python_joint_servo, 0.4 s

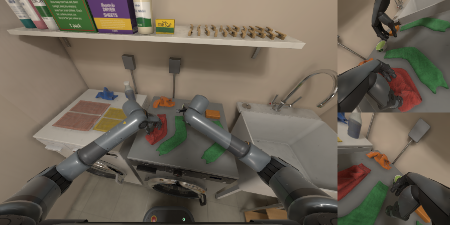R joints 31 36 -43 108 19 -79 54, 599 -109 958, 0 1 -100, 100 2 0, 37, tips 16 20 123, 26 74 125, 6 74 125, -15 74 121. L joints 25 39 -38 115 43 -76 9, 523 92 926, -11 9 -99, -70 70 14, 51, tips 16 -13 123, 27 -81 125, 6 -81 124, -16 -81 121. Torso joints 721. Base. Head 0 46. Camera 131 0 1477, 70 0 -72, 0 -100 0
right.servo_j([0.546, 0.628, -0.744, 1.885, 0.338, -1.382, 0.944])
right.gripper.move(0.037)
right.move_thumb(0.016, 0.020, 0.123)
right.move_index(0.026, 0.074, 0.125)
right.move_middle(0.006, 0.074, 0.125)
right.move_ring(-0.015, 0.074, 0.121)
left.servo_j([0.437, 0.674, -0.661, 2.000, 0.759, -1.326, 0.159])
left.gripper.move(0.051)
left.move_thumb(0.016, -0.013, 0.123)
left.move_index(0.027, -0.081, 0.125)
left.move_middle(0.006, -0.081, 0.124)
left.move_ring(-0.016, -0.081, 0.121)
torso.move(0.721)
base.move(0.000, 0.000, 0.000)
head.move(0.001, 0.799)

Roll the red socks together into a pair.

right.servo_j([0.547, 0.628, -0.744, 1.885, 0.337, -1.383, 0.944])
right.move_thumb(0.016, 0.020, 0.124)
right.move_index(0.026, 0.073, 0.124)
right.move_middle(0.006, 0.073, 0.125)
left.servo_j([0.229, 0.737, -0.574, 2.130, 0.698, -1.091, 0.107])
left.move_thumb(0.017, -0.013, 0.123)
